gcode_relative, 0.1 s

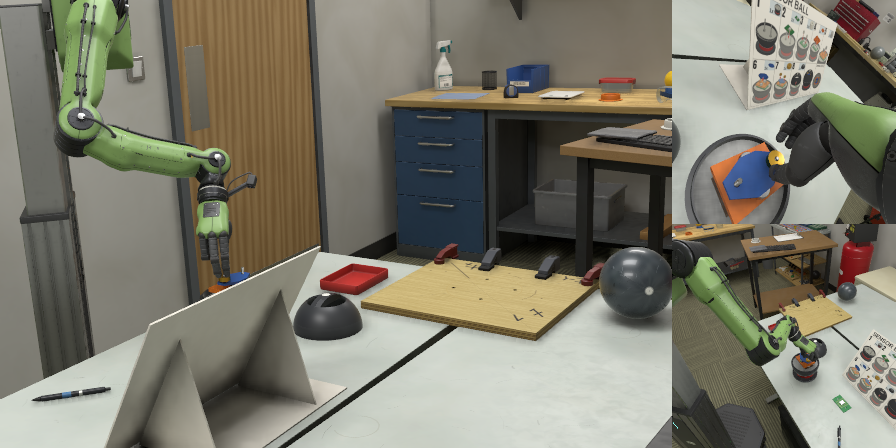R 266 -502 897, 2 -5 -100, -22 -97 4, 31, tips 15 24 124, 24 70 125, 7 70 126, -10 40 66. Base. Camera 133 -2298 1446, 20 95 -25, 97 -22 -5

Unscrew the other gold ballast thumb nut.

G91 G1 X0.2 Y0.2 Z-4.1 A0.5 B0.2 C0.0 S31.7
